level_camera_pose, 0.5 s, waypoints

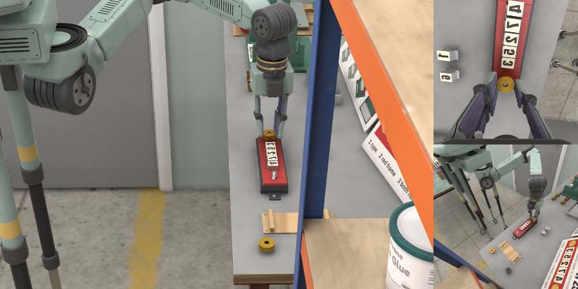R 110 760 1246, 0 100 0, -99 0 -12, 28. Camera 1601, 0 54 84, 100 1 0
R528690562500600500401500488028

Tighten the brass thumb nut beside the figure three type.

R528690561500600500450500587022
